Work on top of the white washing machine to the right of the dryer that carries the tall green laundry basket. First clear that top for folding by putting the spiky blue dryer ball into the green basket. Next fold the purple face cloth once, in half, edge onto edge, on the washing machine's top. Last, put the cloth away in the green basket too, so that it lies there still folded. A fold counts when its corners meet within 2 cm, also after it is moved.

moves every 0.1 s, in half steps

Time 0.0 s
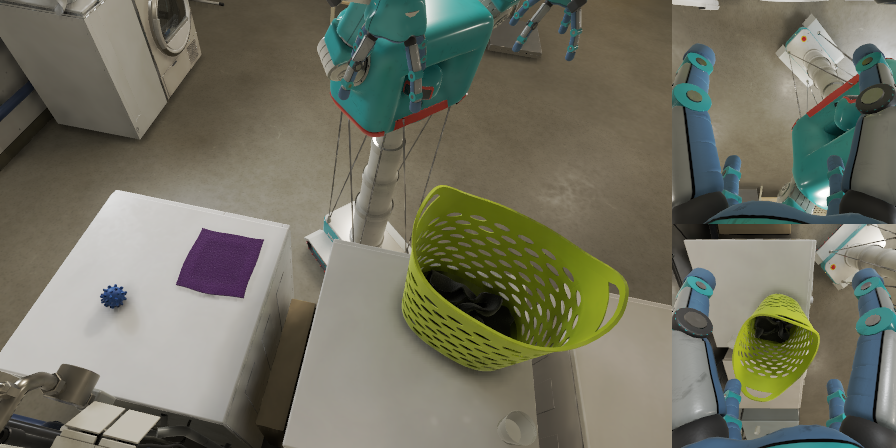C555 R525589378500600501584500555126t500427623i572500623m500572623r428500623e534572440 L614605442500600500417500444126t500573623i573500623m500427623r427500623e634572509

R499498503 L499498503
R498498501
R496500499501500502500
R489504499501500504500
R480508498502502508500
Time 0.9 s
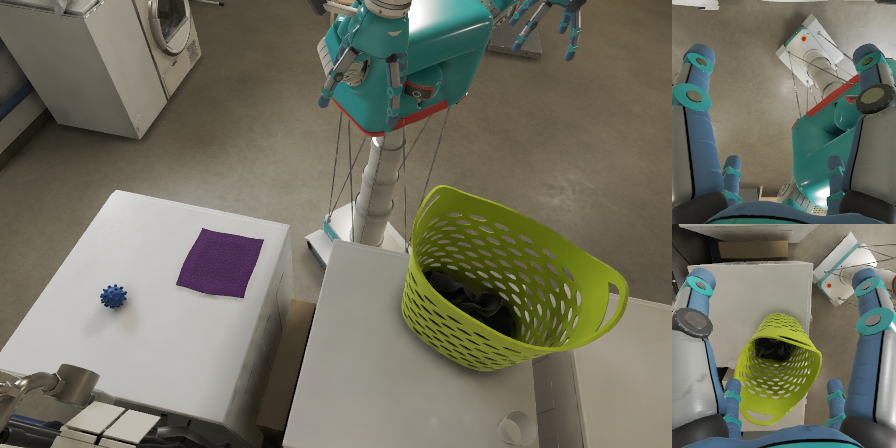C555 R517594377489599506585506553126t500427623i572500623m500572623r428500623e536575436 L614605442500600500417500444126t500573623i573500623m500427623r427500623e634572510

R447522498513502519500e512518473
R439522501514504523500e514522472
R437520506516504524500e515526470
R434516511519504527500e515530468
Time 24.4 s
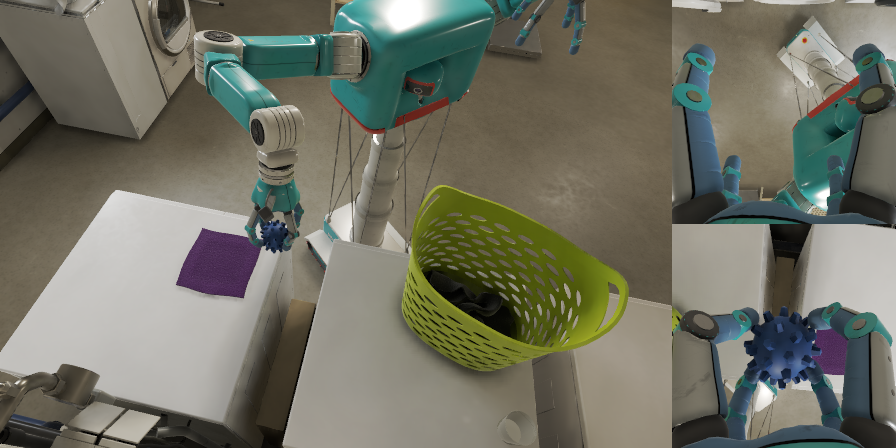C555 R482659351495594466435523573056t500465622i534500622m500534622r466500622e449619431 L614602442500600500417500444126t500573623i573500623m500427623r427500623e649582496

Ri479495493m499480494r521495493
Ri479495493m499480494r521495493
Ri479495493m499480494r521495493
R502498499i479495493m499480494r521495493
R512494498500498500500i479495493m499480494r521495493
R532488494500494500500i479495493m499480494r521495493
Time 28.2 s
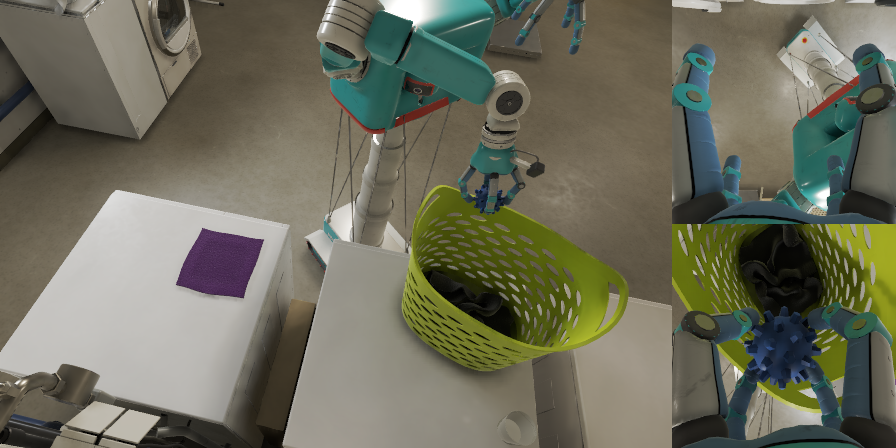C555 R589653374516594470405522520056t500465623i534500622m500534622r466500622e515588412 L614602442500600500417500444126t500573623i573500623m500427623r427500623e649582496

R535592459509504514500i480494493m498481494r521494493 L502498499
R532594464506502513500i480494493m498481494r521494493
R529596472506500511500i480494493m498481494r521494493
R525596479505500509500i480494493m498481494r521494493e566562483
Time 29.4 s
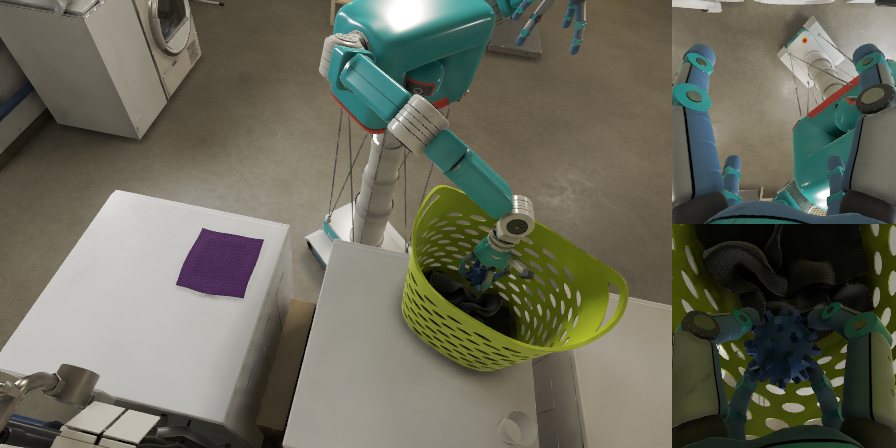C555 R605717363494599484402497519056t500465623i534500622m500534622r466500622e552633403 L614602442500600500417500444126t500573623i573500623m500427623r427500623e649582496

R511564515501496504500i480494493m498481494r521494493
R511556515501498502500i480494493m498482494r521494493
R505528509i480494493m498482494r521494493
Ri480494493m498482494r521494493
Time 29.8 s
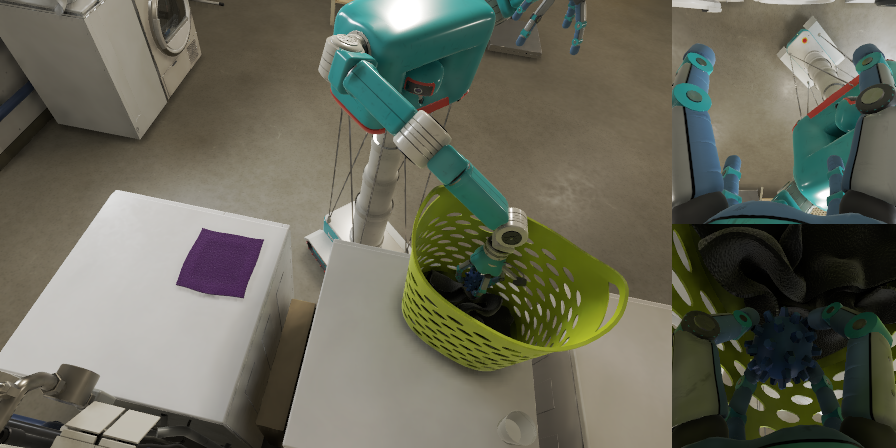C555 R608730366492599486402495517056t500465623i534500622m500534622r466500622e556643405 L614602442500600500417500444126t500573623i573500623m500427623r427500623e649582496

R498496501500500500500i480494493m498481494r521494493
Ri480494493m498481494r521494492
Ri480494493m498481494r521494492
Rt500511497i487497496m499488497r514497496
Rt500503500i497499500m500497500r503499500
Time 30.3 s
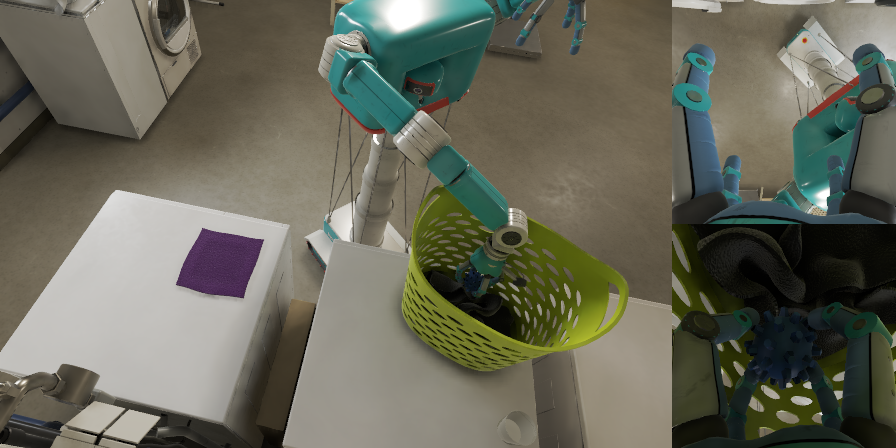C555 R608730366492599486402495517058t500464623i535500622m500535623r465500622e556643405 L614602442500600500417500444126t500573623i573500623m500427623r427500623e649582496

Rt500499500i501500500m500501500r499500500
Rt500498500i502500500m500502500r498500500
Rt500497500i503500500m500503500r497500500
Rt500497500i503500500m500503500r497500500
Rt500497500
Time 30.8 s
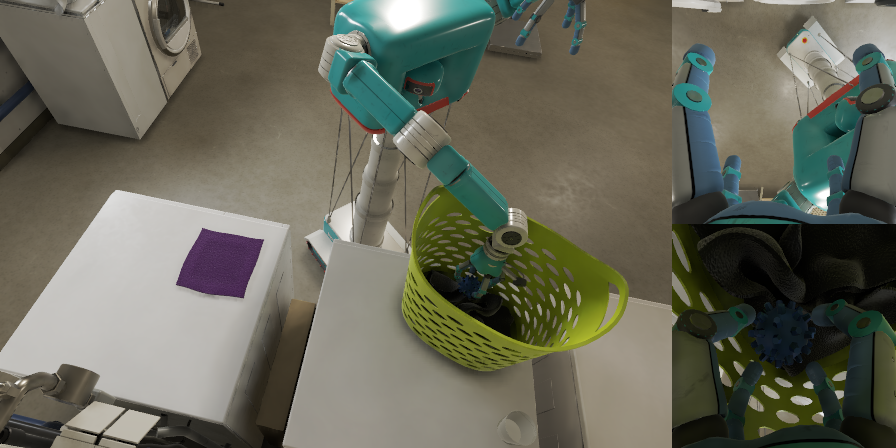C555 R608730366492599486402495517065t500460623i539500623m500539623r462500623e556643405 L614602442500600500417500444126t500573623i573500623m500427623r427500623e649582496

R499496503i502500500m500502500r497500500
Ri502500500m500502500
Rt500499500
R496484499m500502500r498500500
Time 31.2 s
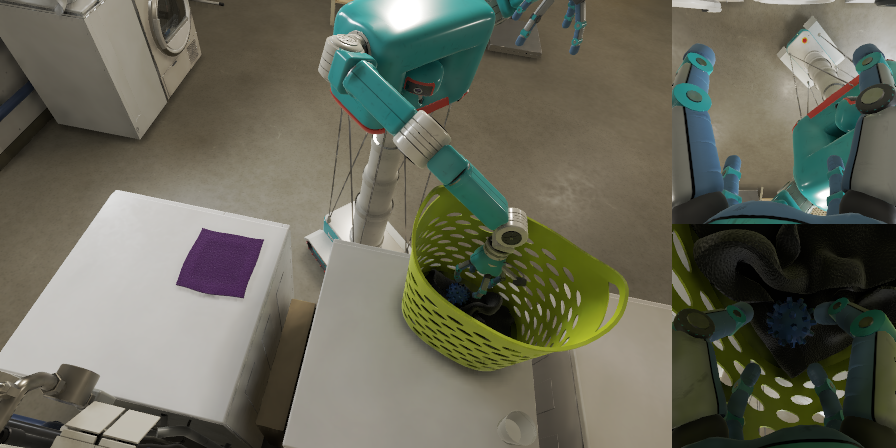C555 R608730366492599486402495517068t500459623i540500622m500540623r460500623e556643405 L614602442500600500417500444126t500573623i573500623m500427623r427500623e649582496

R489444491497502499500
R482408485496504495500
R479394486496506495500i501500500e465416488
R477394489496506495500e461416496
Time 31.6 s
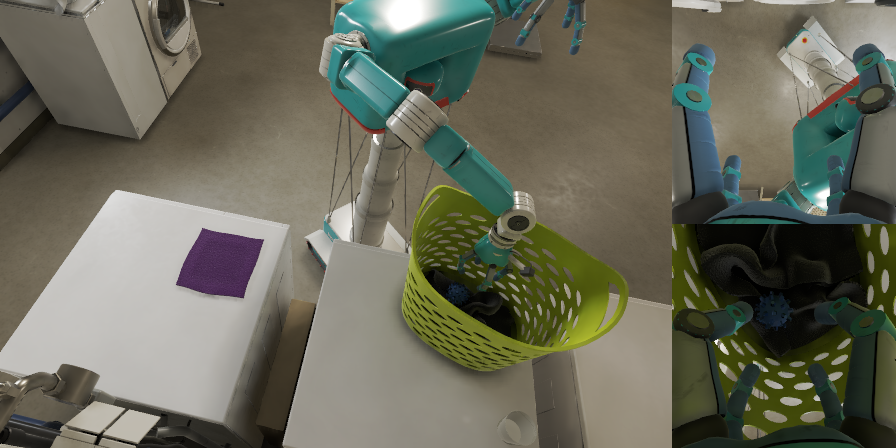C555 R604711363495598483402498521070t500459623i541500622m500541623r458500623e550629402 L614602442500600500417500444126t500573623i573500623m500427623r427500623e649582496

R477394495496504493500e460418499
R477394499496502493500
R477392506495502491500
R475394513495502491500
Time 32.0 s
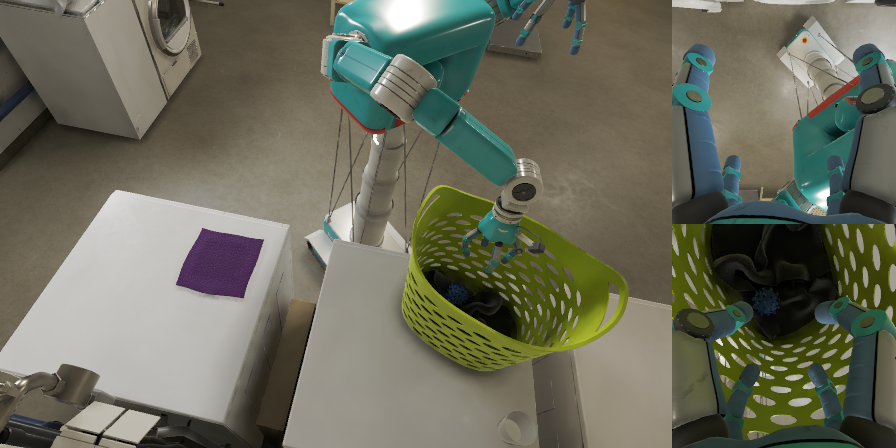C555 R599688363501598479403506522070t500459623i541500622m500541623r458500623e539611403 L614602442500600500417500444126t500573623i573500623m500427623r427500623e649582496

R472396518495502491500
R472398524494502489500
R472400530494500489500
R467402534492498490500
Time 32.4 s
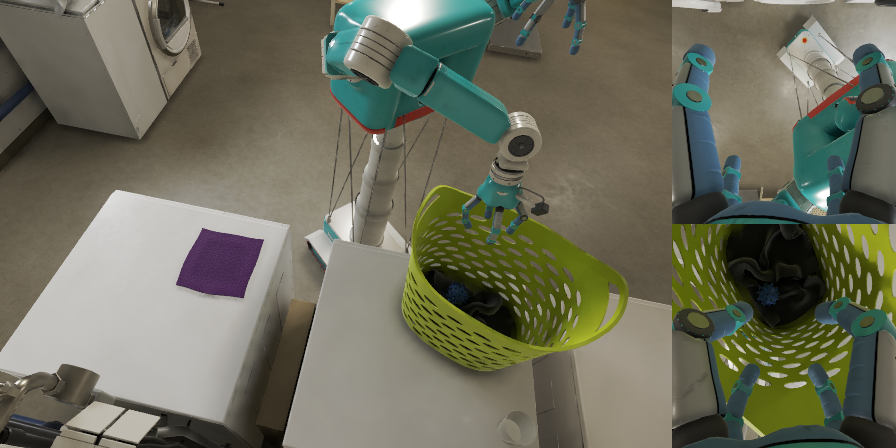C555 R594668367508597475403513522070t500459623i541500622m500541623r458500623e526596407 L614602442500600500417500444126t500573623i573500623m500427623r427500623e649582496

R461406536492500488500e428444532
R452418526494502489500
R432446497496508493500
R414472467499514496500
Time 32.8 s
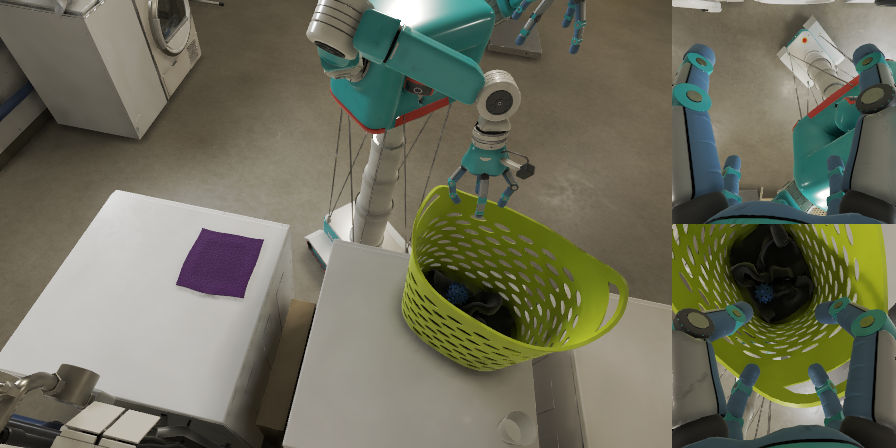C555 R581651371514594469406523525070t500459623i541500622m500541623r458500623e509587413 L614602442500600500417500444126t500573623i573500623m500427623r427500623e649582496

R406490451500516500500
R407496448501518502500
R409498452500518500500e437528495
R405498455500518500500
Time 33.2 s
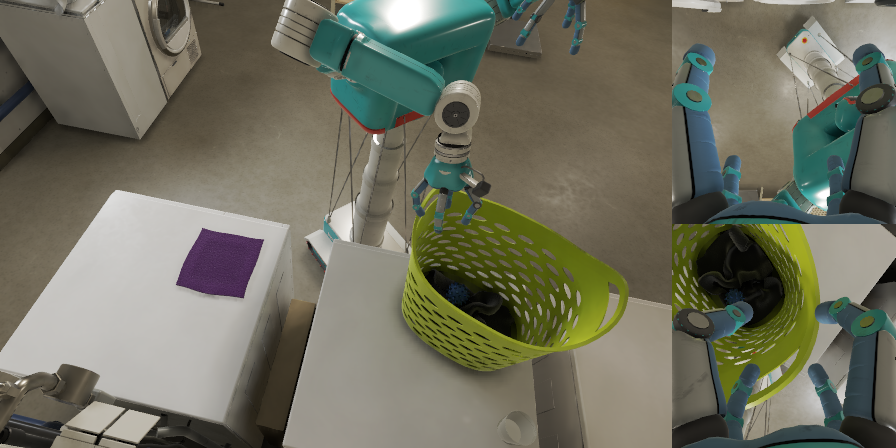C555 R560651359511594468410523537070t500459623i541500622m500541623r458500623e494592412 L614602442500600500417500444126t500573623i573500623m500427623r427500623e649583496

R400498463500518500500e434530503
R398496470500518500500e430534506
R398496477501518502500e435530513
R398496477499518503500e441524519
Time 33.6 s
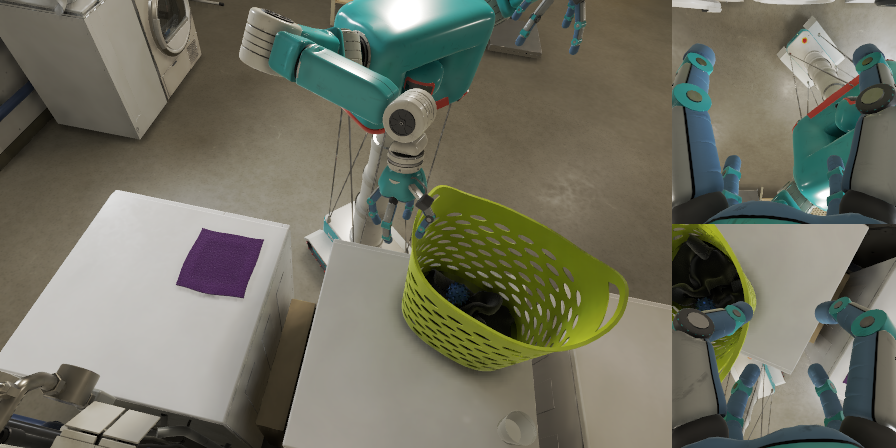C555 R537650353506594467416522550070t500459623i541500622m500541623r458500623e479599414 L614602442500600500417500444126t500573623i573500623m500427623r427500623e649582496

R398498477498518501500e443528519
R410498481500516500500e450534514
R449498492
R487498498
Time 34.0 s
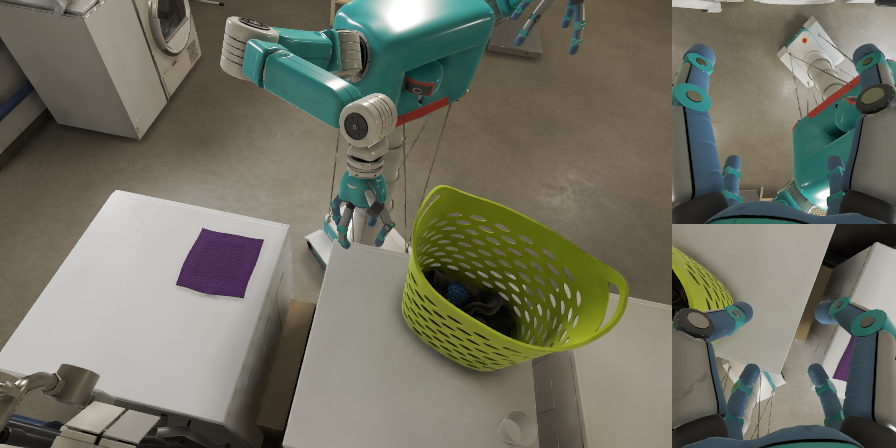C555 R522651350503594467421522557070t500459623i541500622m500542623r458500623e469604417 L614602442500600500417500444126t500573623i573500623m500427623r427500623e649582496

hold
hold
hold
hold
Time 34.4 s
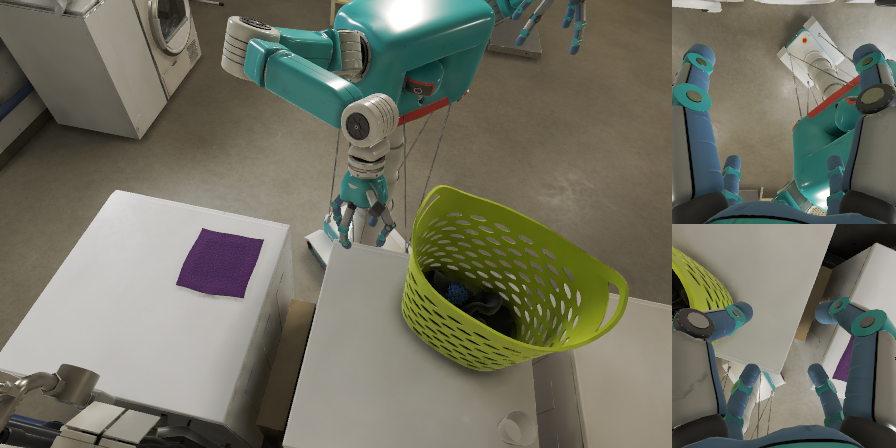C555 R522651349502594467421522557070t500459623i541500622m500542623r458500623e469604417 L614602442500600500417500444126t500573623i573500623m500427623r427500623e649582496

R499498503
R499504503502500499500
R496514501506500498500
R492528502510502497500
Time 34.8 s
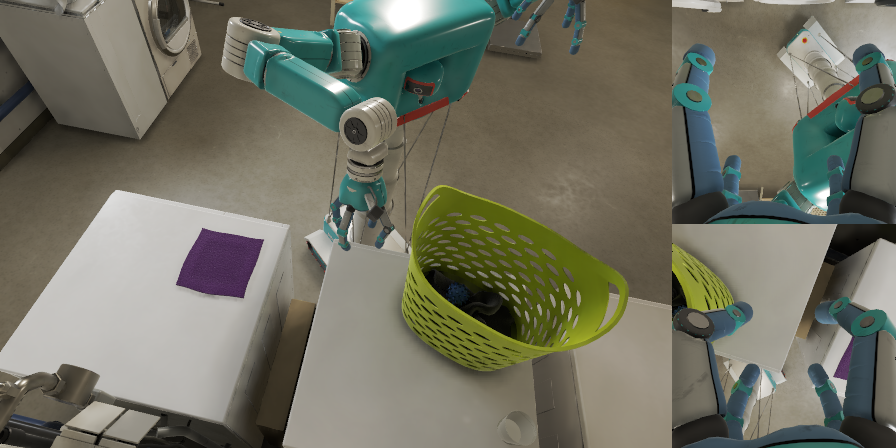C555 R522653350503595470421521557070t500459623i541500622m500542623r458500623e469605417 L614602442500600500417500444126t500573623i573500623m500427623r427500623e649582496

R489538504511502496500
R487546504515502495500
R483556506518504492500
R480566509520506491500
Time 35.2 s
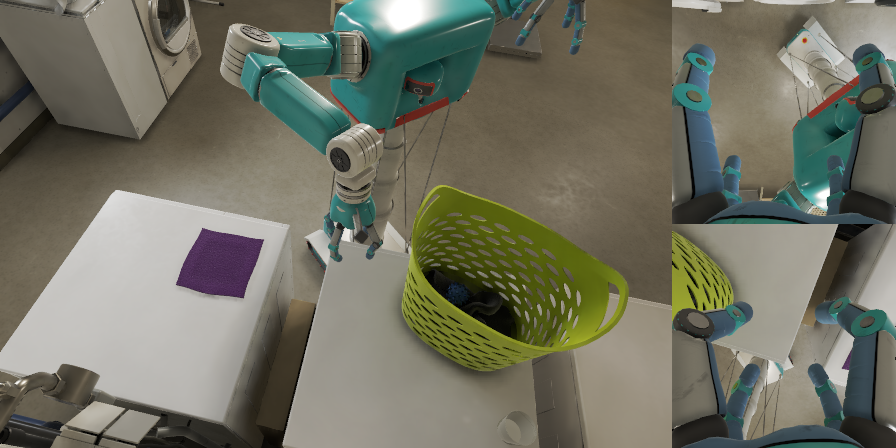C555 R519663351507598480423518561070t500459623i541500622m500542623r458500623e468608416 L614602442500600500417500444126t500573623i573500623m500427623r427500623e649582496

R476572510520506491500
R471576514522508491500e489532493
R466580518523510488500
R460584519523514488500
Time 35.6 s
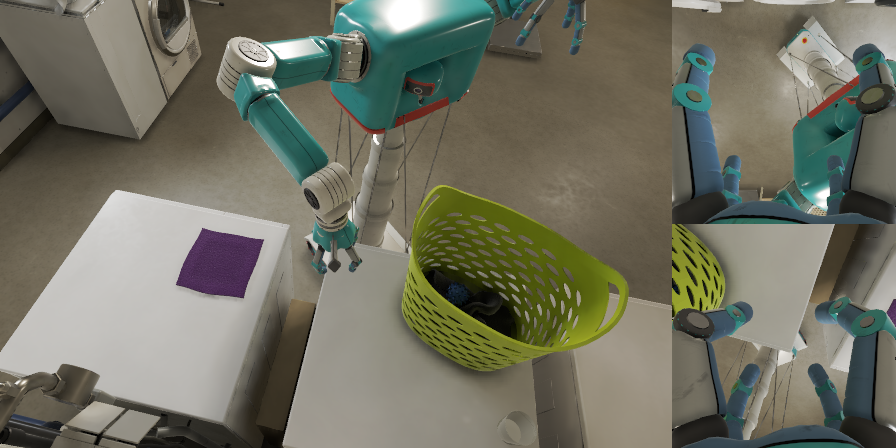C555 R512683354515599498429512570070t500459623i541500622m500542623r458500623e466614415 L614602442500600500417500444126t500573623i573500623m500427623r427500623e649582496

R454586521523516488500
R449586523521518487500
R443586525519522487500e480532504
R435584528518524490500e478536505
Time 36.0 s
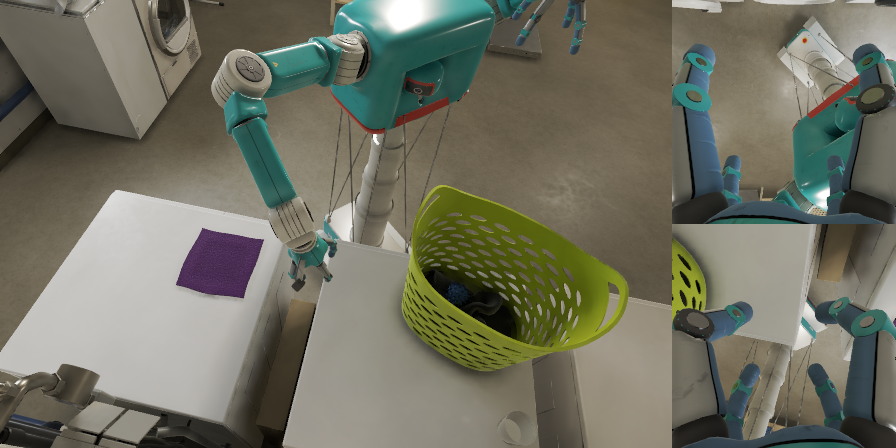C555 R501703360525596511442505581070t500459623i541500622m500542623r458500623e463621415 L614602442500600500417500444126t500573623i573500623m500427623r427500623e649582496

R428580530516526491500
R420578532515528493500
R414572534511530496500
R409568536508530499500
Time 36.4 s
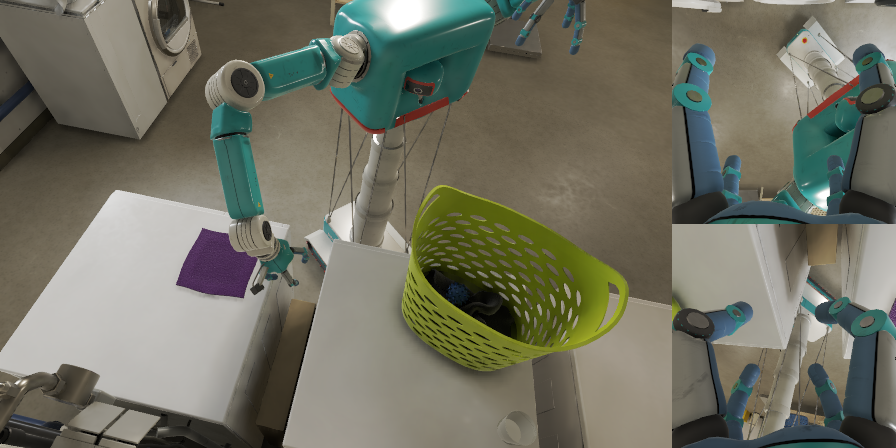C555 R483720367532594514461499592070t500459623i541500622m500542623r458500623e459626417 L614602442500600500417500444126t500573623i573500623m500427623r427500623e649582496

R403562538504530501500e475520521
R397554540503530503500e475516525
R396546543502530508500e479512520
R394538543501528510500e481510519
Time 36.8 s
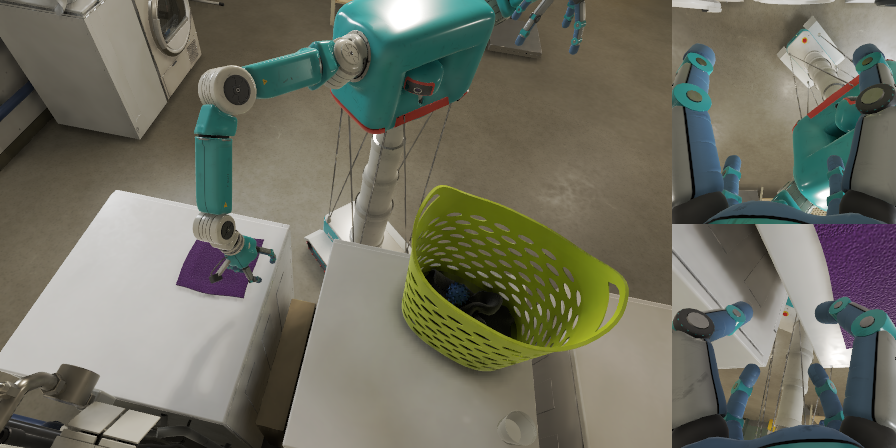C555 R461732376531594510484495599070t500459623i541500622m500542623r458500623e454630421 L614602442500600500417500444126t500573623i573500623m500427623r427500623e649582496

R394532543500526513500
R396524543499526515500
R400516541497524516500
R404510542497520516500
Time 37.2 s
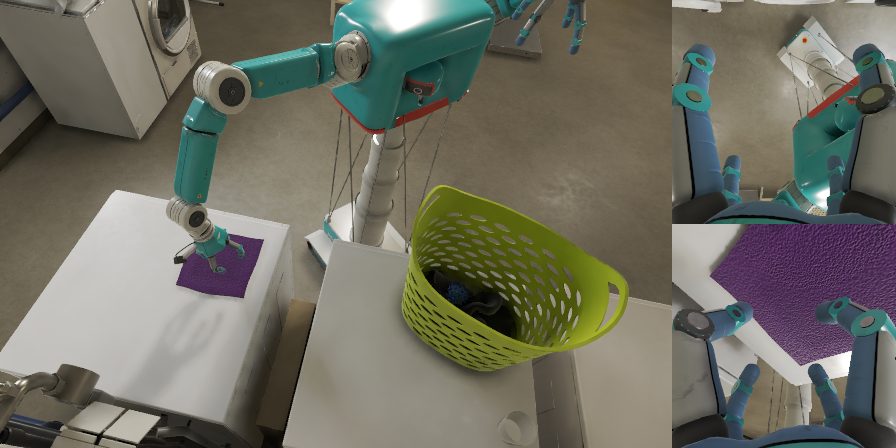C555 R440737384523597504501496600070t500459623i541500622m500542623r458500623e450631425 L614602442500600500417500444126t500573623i573500623m500427623r427500623e649582496

R412504539499516515500
R417500536499514515500
R428496532498512513500
R440494528498510513500
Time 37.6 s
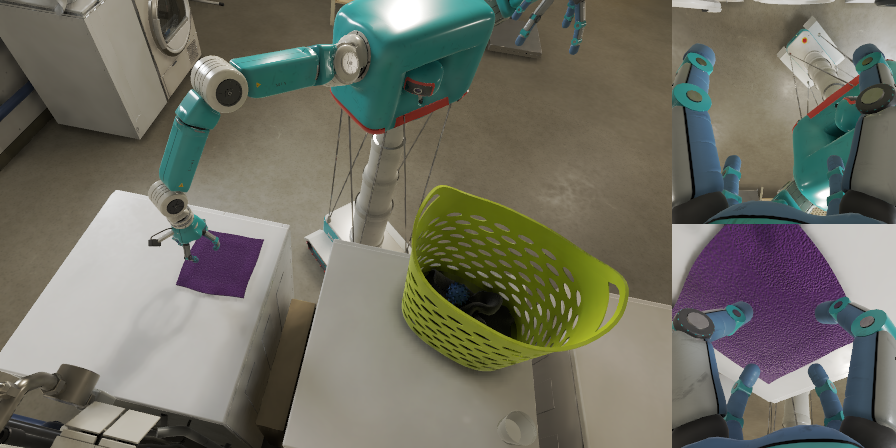C555 R420738393512599500514498599070t500459623i541500622m500542623r458500623e448631427 L614602442500600500417500444126t500573623i573500623m500427623r427500623e649582496

R449494525497508511500
R460494519499508509500
R473494513500504506500
R485494507
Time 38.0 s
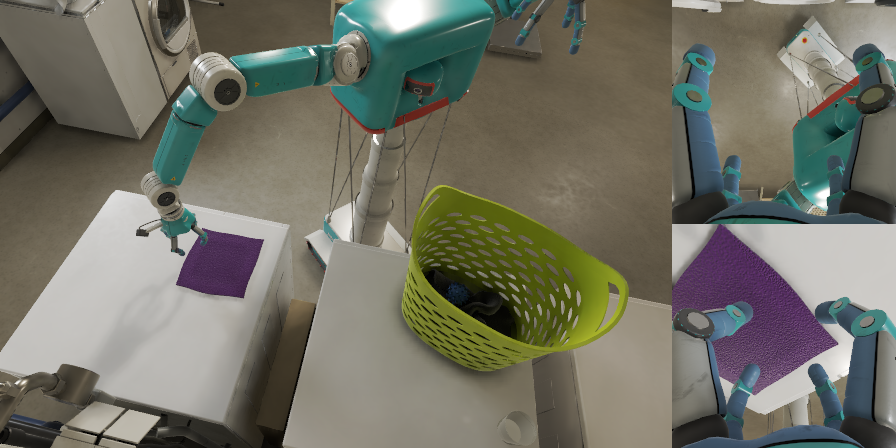C555 R412737397506600499518500598070t500459623i541500622m500542623r458500623e448631428 L614602442500600500417500444126t500573623i573500623m500427623r427500623e649582496

R495496504501502502500
hold
R502498499500500500500
R500498500
R501502502
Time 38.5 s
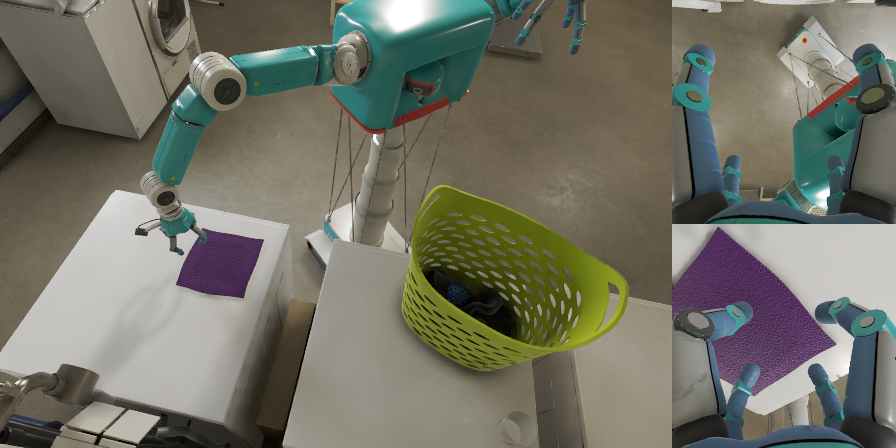C555 R412737397505600499519500598070t500459623i541500622m500542623r458500623e448630429 L614602442500600500417500444126t500573623i573500623m500427623r427500623e649582496

R500524506499500498500
R497546509499498498500
R496556512499498498500
R496554512499498498500
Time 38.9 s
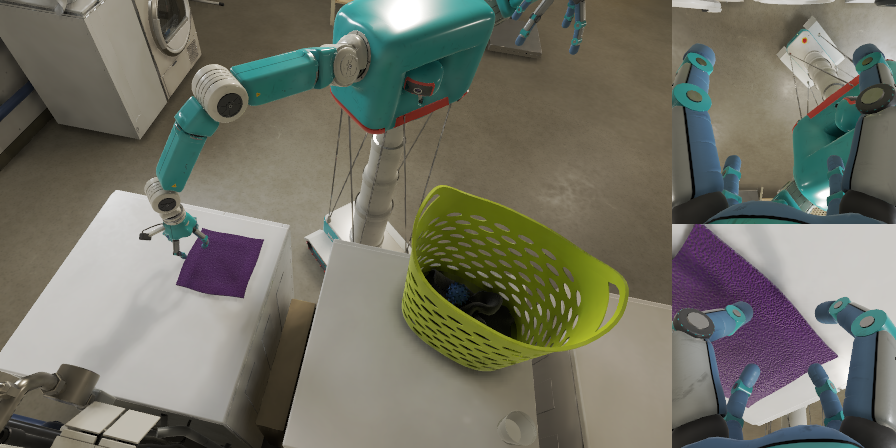C555 R412746398506600499518500598070t500459623i541500622m500542623r458500623e448638426 L614602442500600500417500444126t500573623i573500623m500427623r427500623e649582496

R497540509
R499528504
R501520502
R500514500
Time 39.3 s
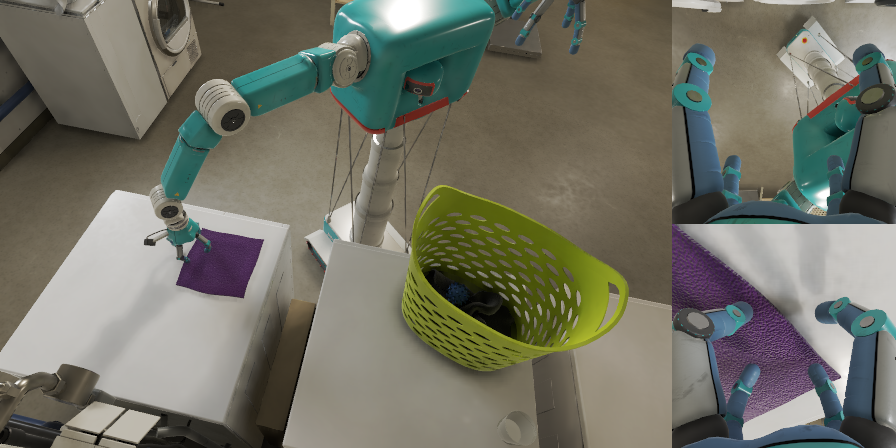C555 R412753400507600499517500599070t500459623i541500622m500542623r458500623e448645425 L614602442500600500417500444126t500573623i573500623m500427623r427500623e649582496

R500506500
hold
Ri501500501
R498498501499500498500m500500501
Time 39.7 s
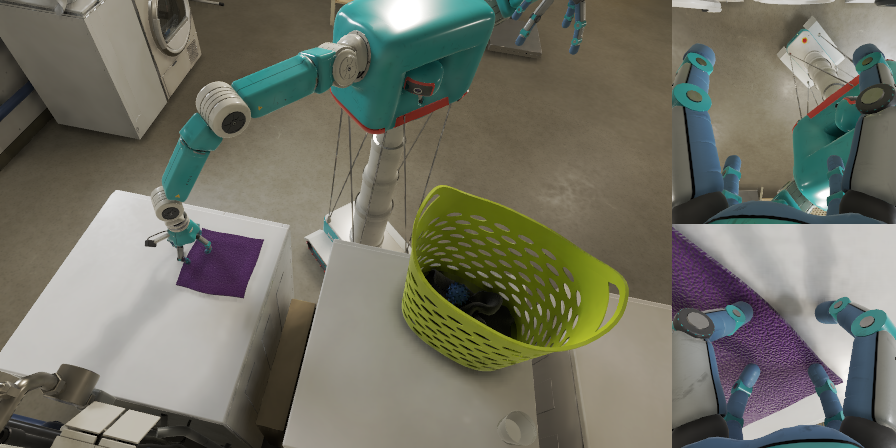C555 R412754399507600499517500599070t500459623i542500623m500542623r458500623e448646425 L614602442500600500417500444126t500573623i573500623m500427623r427500623e649582496

hold
hold
hold
hold
R502500499
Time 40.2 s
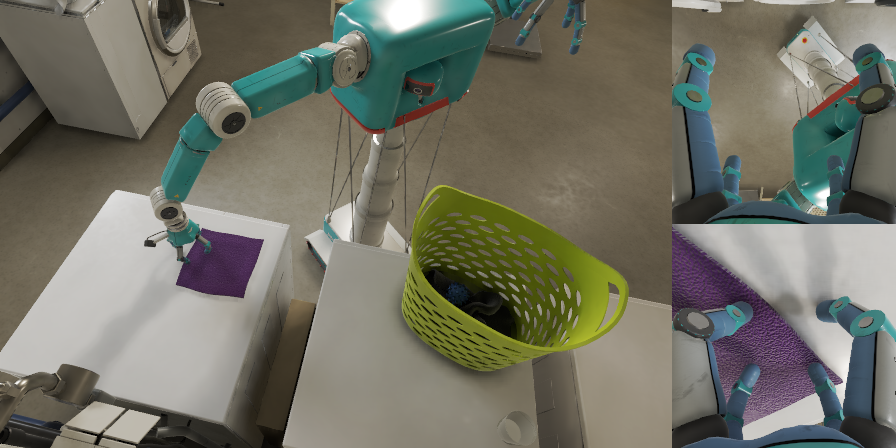C555 R411754399508600499517500599070t500459623i542500623m500542624r458500623e448647425 L614602442500600500417500444126t500573623i573500623m500427623r427500623e649582496

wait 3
R501502502
R501504502m500500499
hold
hold
R500502500i499500500
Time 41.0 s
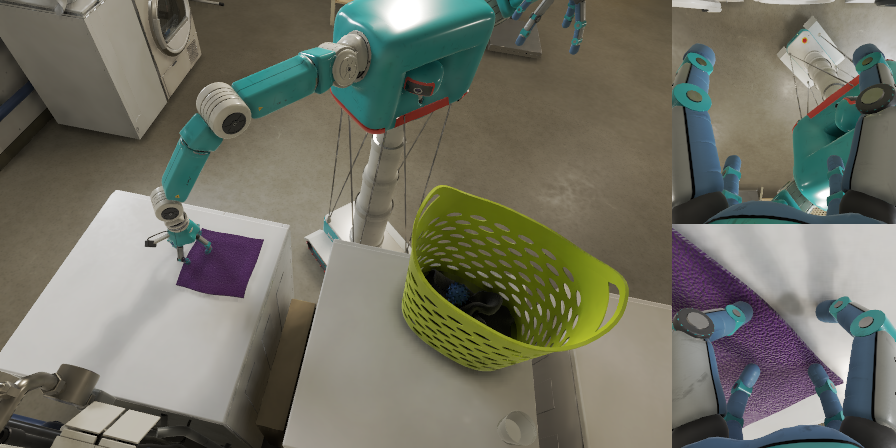C555 R412754399507600499517500599070t500458623i542500623m500542622r458500623e448647425 L614602442500600500417500444126t500573623i573500623m500427623r427500623e649582496

R500500500
hold
Rm500501501
hold
Rt500500501
Rt500509500i501500500m500491500r508500501
R501500502t500516500i490500500m500489501r510500501
Ri493500503r510500501
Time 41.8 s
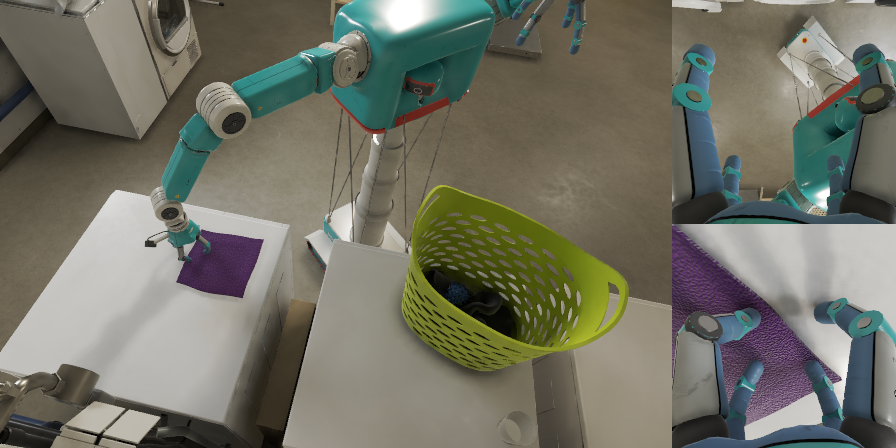C555 R412754399508600499517500599053t500469623i538500623m500535624r465500623e448647425 L614602442500600500417500444126t500573623i573500623m500427623r427500623e649582496

Ri493500503m500489500r511500500
Ri493500502m500491500r509500500
Ri493500502
Rt500501500i493500502
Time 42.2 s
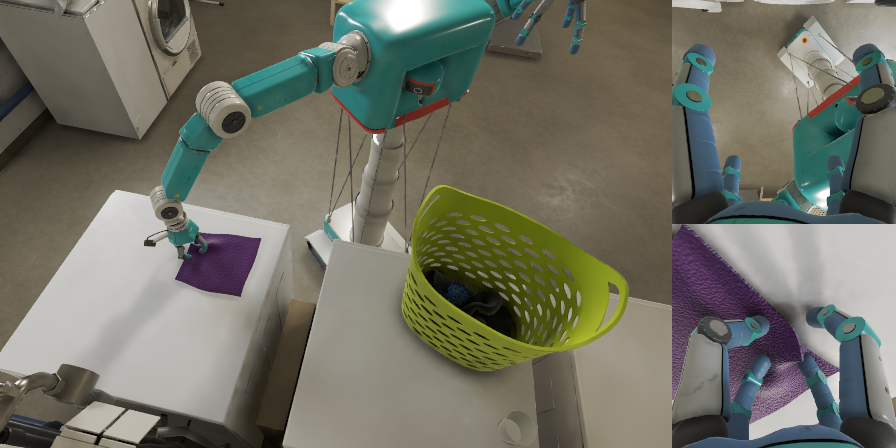C555 R411754400507600499517500599039t500474623i533500626m500527624r474500624e448646425 L614602442500600500417500444126t500573623i573500623m500427623r427500623e649582496

Ri493500501
Ri493500501
Ri493500501
Ri492500501
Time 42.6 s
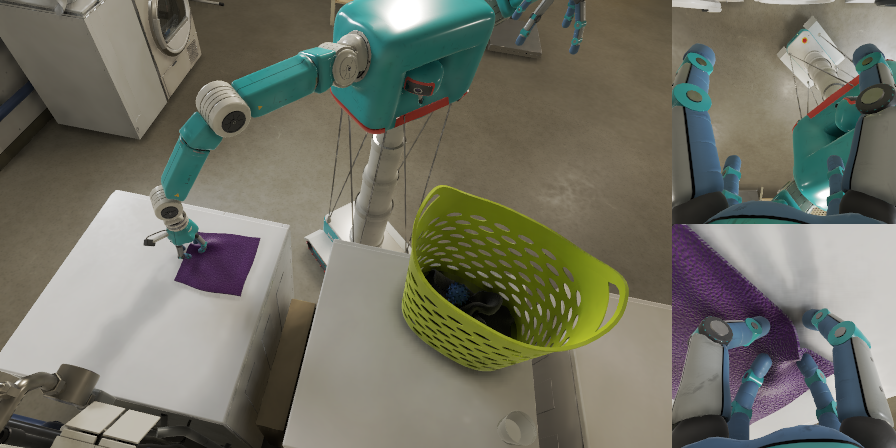C555 R411754400506600499517500599037t500475623i529500628m500525624r475500624e448646425 L614602442500600500417500444126t500573623i573500623m500427623r427500623e649582496

Ri491500500
hold
hold
R508504504
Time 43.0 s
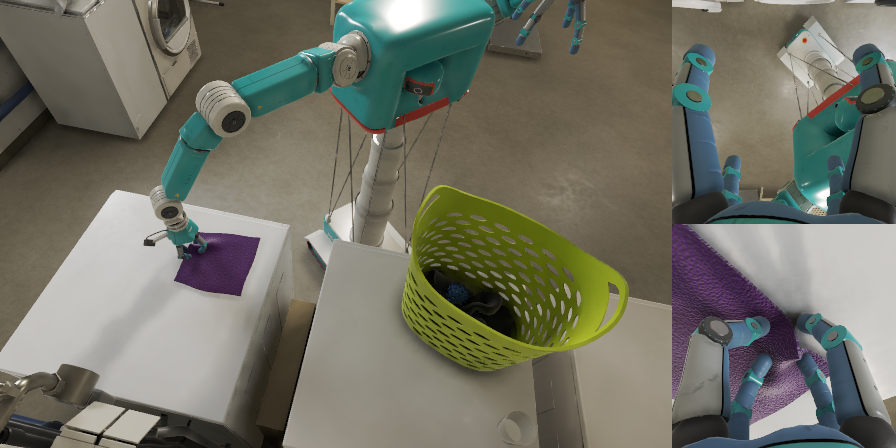C555 R411754399506600499517500599037t500475623i524500628m500525624r475500624e448646425 L614602442500600500417500444126t500573623i573500623m500427623r427500623e649582496

R506502506
R504502505i496500499
Ri496500499
Ri495500499
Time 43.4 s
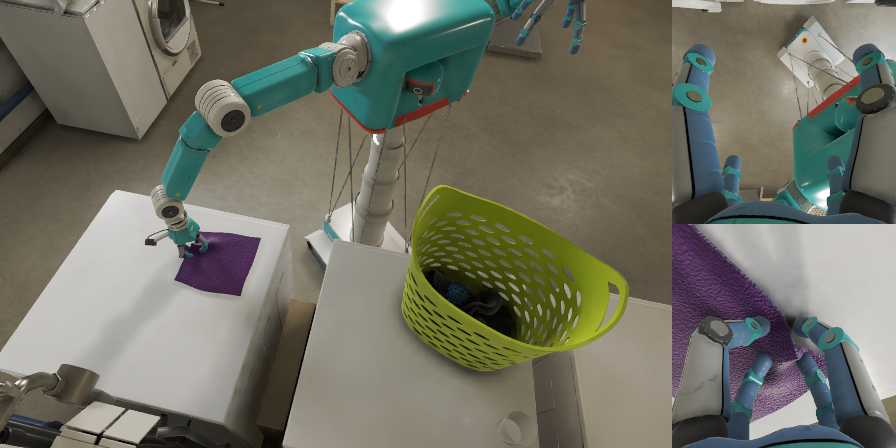C555 R412754400507600499517500599037t500475623i520500627m500525624r475500624e448645425 L614602442500600500417500444126t500573623i573500623m500427623r427500623e649582496

R501500502i495500500
Ri495500500
Ri495500499
Ri495500499
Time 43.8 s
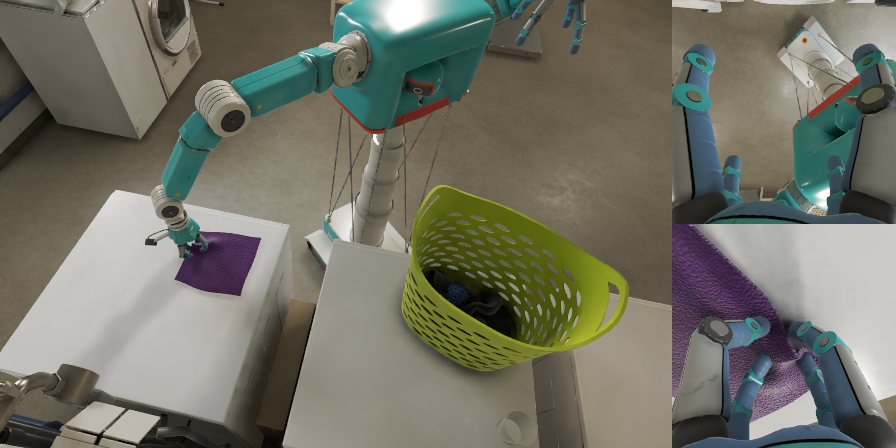C555 R412754400507600499517500599037t500475623i515500627m500525624r475500624e448646426 L614602442500600500417500444126t500573623i573500623m500427623r427500623e649582496

Ri495500499
Ri495500499
Ri488500494
Ri493500496
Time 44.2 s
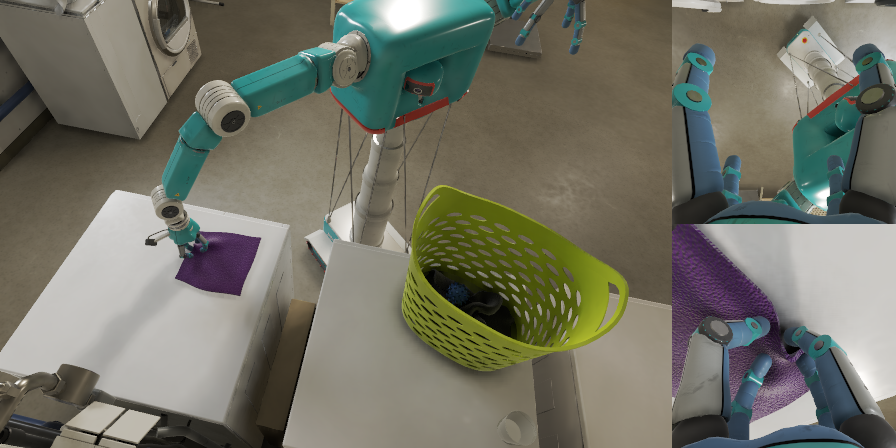C555 R412754400508600499517500599037t500475623i507500624m500525624r475500624e448646426 L614602442500600500417500444126t500573623i573500623m500427623r427500623e649582496

Ri496500497
Ri500500499
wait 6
Rt500482500i495500495m500510500r507500501
Rt500474502m500517503r509500500
